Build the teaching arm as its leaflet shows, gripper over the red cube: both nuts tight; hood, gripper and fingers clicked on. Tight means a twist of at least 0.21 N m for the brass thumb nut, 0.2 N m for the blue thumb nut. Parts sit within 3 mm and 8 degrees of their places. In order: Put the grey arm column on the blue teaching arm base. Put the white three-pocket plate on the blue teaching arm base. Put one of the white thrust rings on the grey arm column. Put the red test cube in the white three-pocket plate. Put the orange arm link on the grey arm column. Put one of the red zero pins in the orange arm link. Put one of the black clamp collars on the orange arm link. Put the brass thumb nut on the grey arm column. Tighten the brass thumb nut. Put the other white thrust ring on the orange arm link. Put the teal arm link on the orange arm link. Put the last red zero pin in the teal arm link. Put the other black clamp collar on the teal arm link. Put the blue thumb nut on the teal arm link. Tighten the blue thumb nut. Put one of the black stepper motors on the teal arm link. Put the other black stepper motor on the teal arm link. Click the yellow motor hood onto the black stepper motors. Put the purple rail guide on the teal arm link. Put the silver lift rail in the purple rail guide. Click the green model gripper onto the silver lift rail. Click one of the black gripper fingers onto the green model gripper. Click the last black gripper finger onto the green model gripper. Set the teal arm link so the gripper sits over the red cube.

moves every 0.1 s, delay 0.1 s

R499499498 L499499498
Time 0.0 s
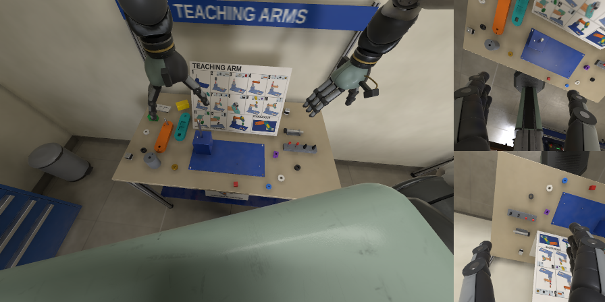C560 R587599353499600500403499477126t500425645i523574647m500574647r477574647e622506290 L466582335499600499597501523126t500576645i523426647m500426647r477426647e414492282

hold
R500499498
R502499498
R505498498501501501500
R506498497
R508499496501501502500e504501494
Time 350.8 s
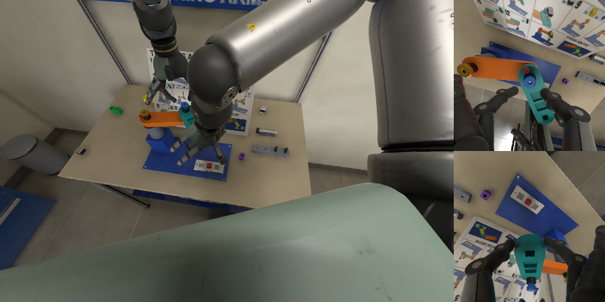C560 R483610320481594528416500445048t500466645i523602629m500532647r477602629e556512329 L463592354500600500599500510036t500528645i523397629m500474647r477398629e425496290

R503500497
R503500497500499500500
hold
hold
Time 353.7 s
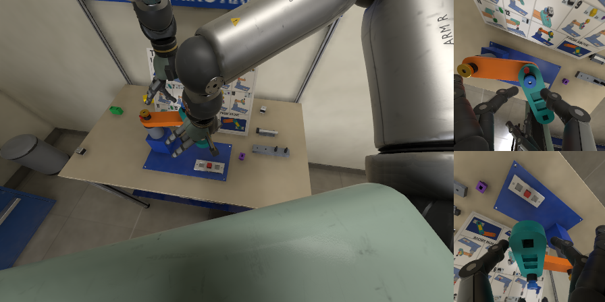C560 R478610327482594529415500448071t500455645i523602629m500544647r477602629e554513330 L463592354500600500599500510036t500528645i523397629m500474647r477398629e425496290

R500499499
hold
Rt500503500m500497500
Rt500507500m500493500
Rt500510500m500490500
Rt500507500m500493500
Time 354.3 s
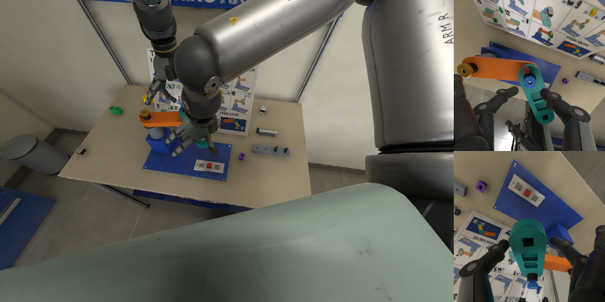C560 R478610327483594529414500449067t500457645i523602629m500542647r477602629e553513329 L463592354500600500599500510036t500528645i523397629m500474647r477398629e425496290

Rt500510499i500498502m500486498r500498502
Rt500523494i500496504m500467489r500496504
Rt500535487i500494505m500451477r500494505
Rt500535487i500494505m500452477r500494505
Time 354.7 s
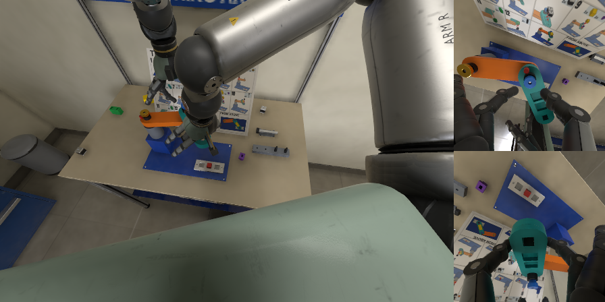C560 R478610327483594529414500449051t500464645i523601630m500533646r477601630e553513329 L463592354500600500599500510036t500528645i523397629m500474647r477398629e425496290

Rt500533489i500494505m500455480r500494505
Rt500529491i500494505m500458483r500494505
Rt500526492i500493505m500461485r500493505
Rt500524493m500464487
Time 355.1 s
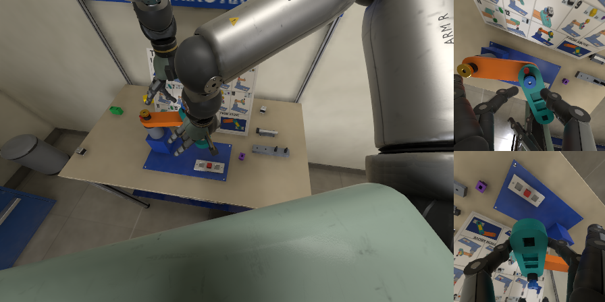C560 R478610327482594529414500449049t500466644i523595636m500533646r477595636e553513329 L463592354500600500599500510036t500528645i523397629m500474647r477398629e425496290

Rt500523494m500465488
Ri500496502m500466489r500496502
Rt500522494i500495503r500495503
Ri500495503m500467489r500495503
Ri500495502r500495503
hold
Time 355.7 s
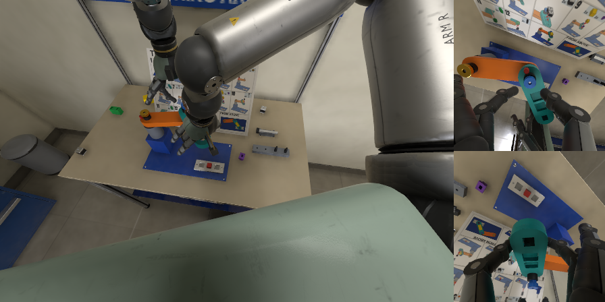C560 R478610327482594529414500449050t500466644i523585642m500533646r477585642e554513329 L463592354500600500599500510036t500528645i523397629m500474647r477398629e425496290

hold
R502499498i500496502r500499500
R504499497
R506499497
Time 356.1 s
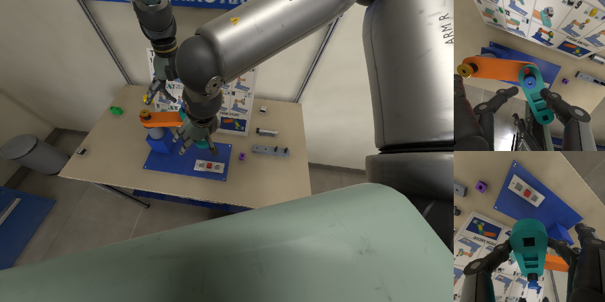C560 R478610327482594529414500449050t500466644i523580644m500533646r477581644e554513329 L463593354500600500599500510036t500528645i523397629m500474647r477398629e425496290

R507499496r500498501
hold
Rt500520495r500497501
Rm500467490
R505499498t500519495m500468490
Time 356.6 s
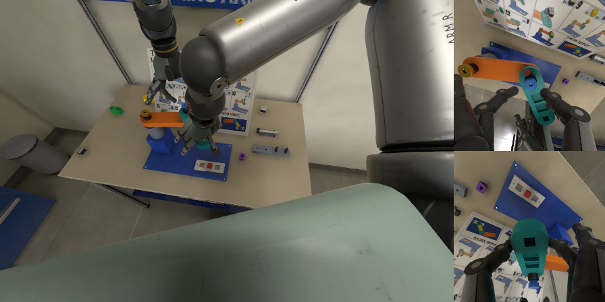C560 R479610326482594529414500448050t500467644i523578645m500534646r477579645e556513329 L463593354500600500599500510036t500528645i523397629m500474647r477398629e425496289

R503499499r500499500
R501500500
R501500500
hold
R501499499
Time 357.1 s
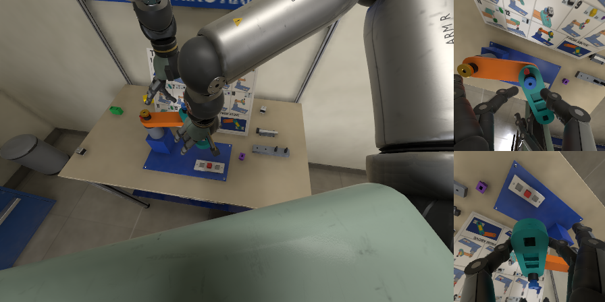C560 R479610327482594529414500448050t500467644i523578645m500534647r477577645e555513329 L463592354500600500599500510036t500528645i523397629m500474647r477398629e425496290

Rt500518496m500469491
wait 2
R503499498t500518496m500470491
R504499497
R506499497
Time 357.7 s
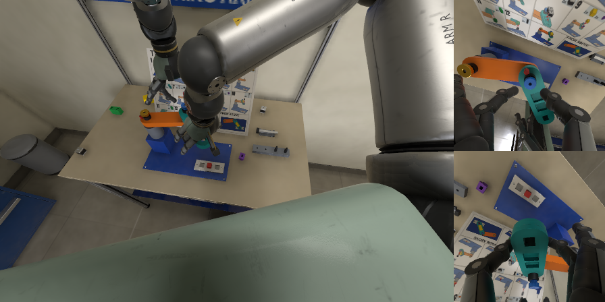C560 R479610327482594529414500448050t500467645i523578645m500534647r477577645e555513329 L463593354500600500599500510036t500528645i523397629m500474647r477398629e425496290

R507499497t500517496
R507499497
Rt500516496m500470492
hold
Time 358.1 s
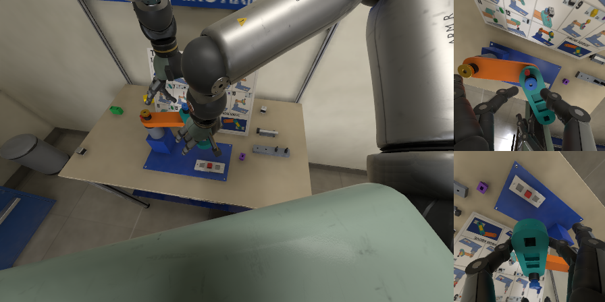C560 R480610326482594529414500448050t500467645i523578645m500535647r477577645e556513329 L463593354500600500599500510036t500528645i523397629m500474647r477398629e425496289

hold
R502500499
R499500500
Rt500514496m500471491
Rm500471492
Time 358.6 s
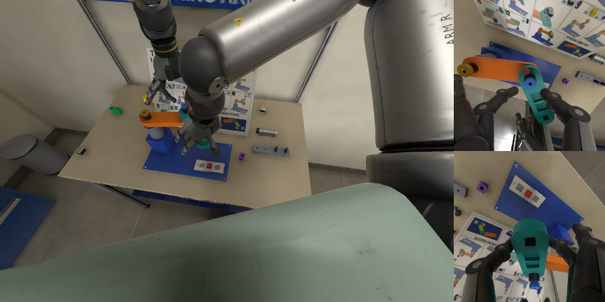C560 R479610327482594529414500448050t500468645i523578645m500535647r477577645e555513329 L463592354500600500599500510036t500528645i523397629m500474647r477398629e425496290

hold
R501499499t500516496m500470491
Rt500517496m500469491
Rm500468490
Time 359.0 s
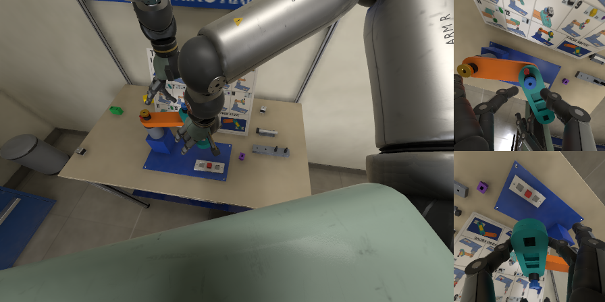C560 R479610327482594529414500448050t500467645i523578645m500534647r477577645e555513329 L463593354500600500599500510036t500528645i523397629m500474647r477398629e425496290

hold
Rm500470491
hold
R502499498
R504499497
R506499496
R507499496
R506499496
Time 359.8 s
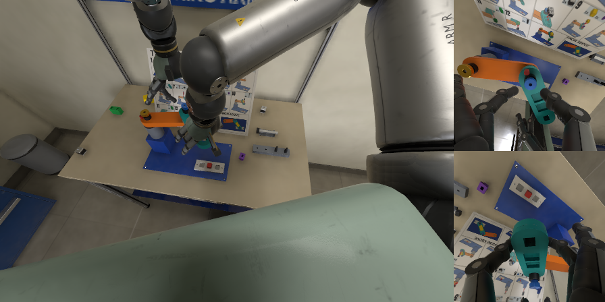C560 R480610327482594529414500448050t500467645i523578645m500535647r477577645e556513329 L463593354500600500599500510036t500528645i523397629m500474647r477398629e425496289

hold
hold
hold
R502499499
R499499500
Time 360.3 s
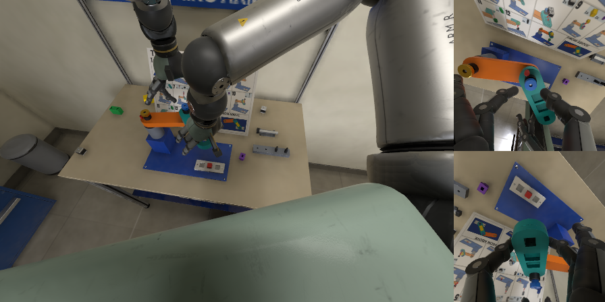C560 R480610326482594529414500448050t500468645i523578645m500535647r477577645e556513329 L463593354500600500599500510036t500528645i523397629m500474647r477398629e425496289

R499499500
hold
Rt500515496m500471492
hold
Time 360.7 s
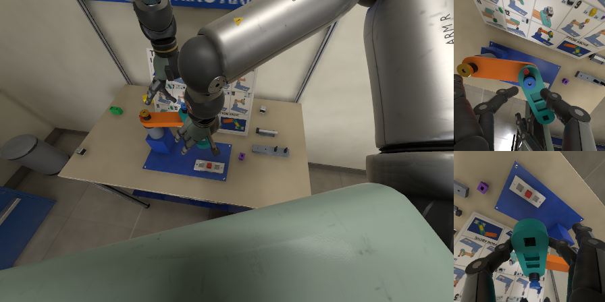C560 R479610327482594529414500448050t500467645i523578645m500535647r477577645e555513330 L463592354500600500599500510036t500528645i523397629m500474647r477398629e425496290

hold
Rm500469491
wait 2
R502499498
R504499497
R505499496
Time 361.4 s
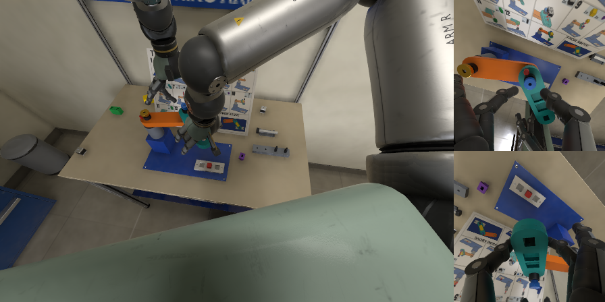C560 R480610327482594529414500448050t500467645i523578645m500534647r477577645e555513329 L463593354500600500599500510036t500528645i523397629m500474647r477398629e425496290

R506499496
R506499497
R506499497
hold
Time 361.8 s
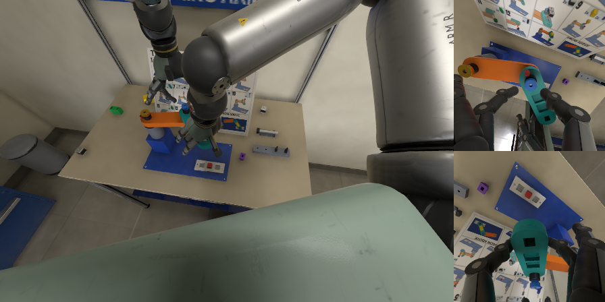C560 R481610326482594529414500448050t500467645i523578645m500535647r477577645e557513329 L463593354500600500599500510036t500528645i523397629m500474647r477398629e425496289

R504499497
R501499499
R499499500
R499499500
hold
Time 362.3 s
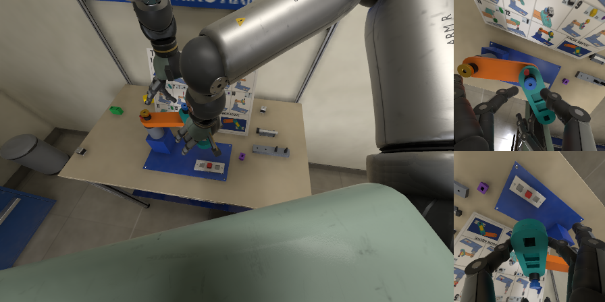C560 R480610327482594529414500448050t500467645i523578645m500534647r477577645e555513329 L463592354500600500599500510036t500528645i523397629m500474647r477398629e425496289

hold
hold
hold
hold
Rt500509498m500485497 L495499499501497500500t500504500m500496500
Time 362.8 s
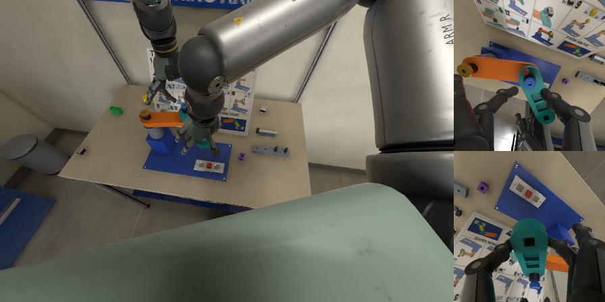C560 R479610327482594529414500448050t500466645i523578645m500534647r477577645e555513330 L463593354500600500599500510036t500528645i523397629m500474647r477398629e425496290

Rt500501500m500500501 L489499498501494501500t500505500m500495500
Rt500499500m500501500 L482499497500490501500
L475499497500485501500
Rt500499500m500500499 L468500497500479501500
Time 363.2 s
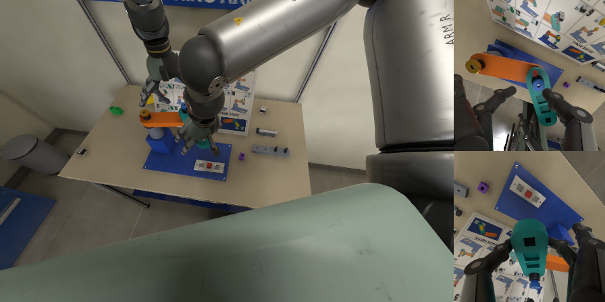C560 R479610327482594529414500448054t500465645i523578645m500537647r477577645e555513330 L457592353499600500598501522044t500532645i523397629m500470647r477398629e422496289

Rt500498500i500502499r500502499 L462500497501475501500e475510498
Rt500494500i500503499m500504500r500503499 L457500496501469502500e471513498
R500498499t500490500i500513493m500508500r500514493 L454500496501465503500e473512496
R501495497t500488500i500514492m500511500r500517491 L455499496502463503500e477509494
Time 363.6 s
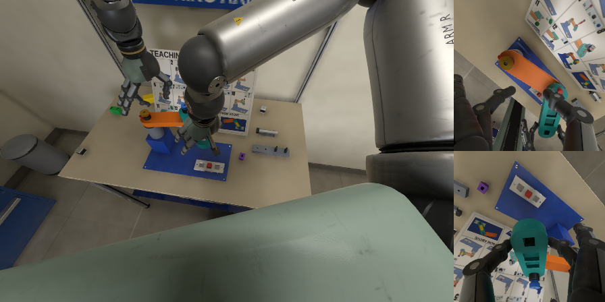C560 R479610327483594529414500449059t500462645i523580644m500538647r477580644e555513330 L440593352497600500580502561046t500532645i523397629m500469647r477398629e410499287

R503490496t500492500i500514492m500507500r500516490 L457499496502461503500e482505492
R504483494i500512491m500503500r500511492e506487494 L458499496503461503500e484504493
R507478494500499500500t500498500i500510492e511480490 L459500496503461503500e484506494
R516479499499494500500r500507494e528485491 L461503496503461502500e484509495
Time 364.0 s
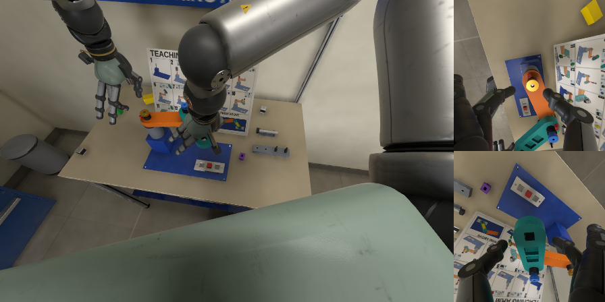C560 R481604325482594529414500448075t500453645i523596634m500546647r477596635e556510328 L420593351492600501532501595046t500532645i523397629m500469647r477398629e401502282

R526483508498488499500i500505496 L463507497504462502500
R534489516498481499500r500504496 L464510497504461503500
R538494521498476499500r500502498 L466512498505461503500
R540496523498472499500 L467513498505461503500
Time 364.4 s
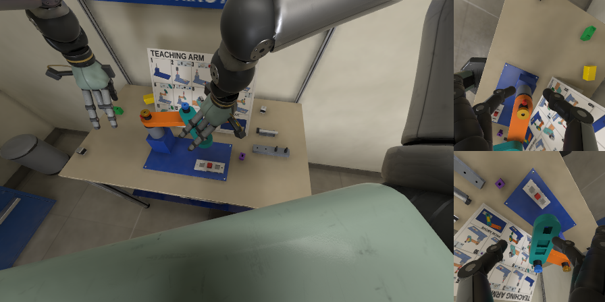C560 R492598330478595523428500431076t500453645i523603629m500546647r477601631e575507325 L403596350488599501474496596046t500532645i523397629m500469647r477398629e393507280

R541496523498469500500e560520484 L467516496506461502500
R541496523499467501500r500504497e553519481 L468517496506462502500
R540496523500466502500e544518481 L468518496507462502500
R538497523501469503500r500502498e533516483 L469519497507461502500
